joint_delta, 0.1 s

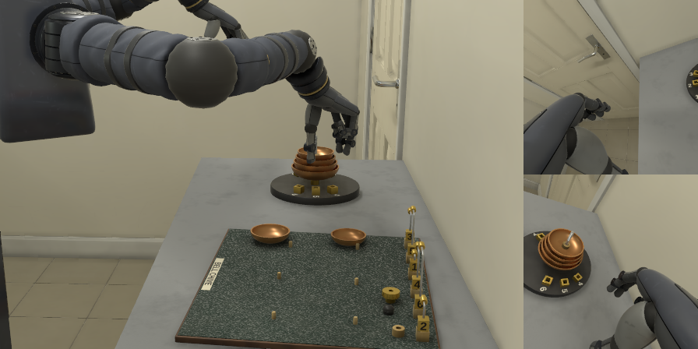R joints 87 80 -89 120 70 -55 31, 494 -320 132, 1 0 -100, 96 26 1, 74, tips 14 2 125, 24 91 125, 7 91 126, -10 40 66, -22 39 60. L joints 94 39 -74 123 66 -98 78, 484 105 247, 0 0 -100, -100 0 0, 96, tips 15 12 123, 21 -106 124, 4 -106 125, -13 -107 122, -28 -104 102. Torso joints 699. Base. Camera -248 -1460 491, 45 85 -29, 88 -47 0

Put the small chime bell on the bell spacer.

R488567501505605547312499t500500500i500500500m500500500r500500499l500500500 B500500500
